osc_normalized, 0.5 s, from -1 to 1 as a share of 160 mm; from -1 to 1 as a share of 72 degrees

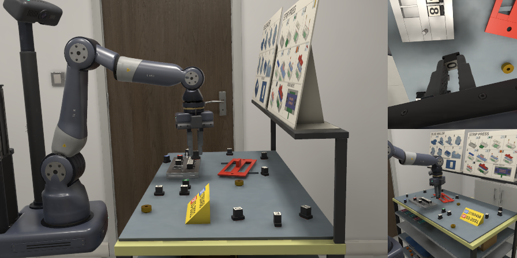R 477 -79 102, 0 -1 -100, 100 7 0, 18. Base. Camera 351 -1225 342, 11 98 -15, 99 -11 -4

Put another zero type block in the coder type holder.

[-0.259, 0.587, -0.062, 0.000, 0.001, -0.149, 0.82, 0.000, 0.000, 0.000]
